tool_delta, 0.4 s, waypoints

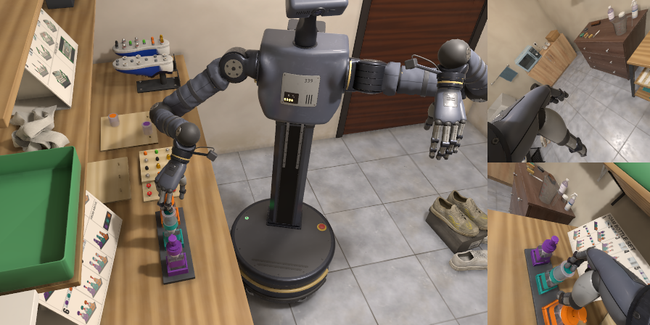R -208 1002 904, -2 100 -5, -52 -5 -85, 49, tips 15 15 124, 24 79 125, 6 79 125, -10 40 66, -21 39 60. L 500 712 868, 0 100 0, 15 0 99, 96, tips 15 12 123, 21 -106 124, 4 -106 125, -13 -107 122, -28 -104 102. Base. Camera 1184, 1 68 74, 100 -1 0

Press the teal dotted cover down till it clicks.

R499495524503500500499t500500500i499500500m500500501r500500500l500500500 L501498500500500500500 B500500500
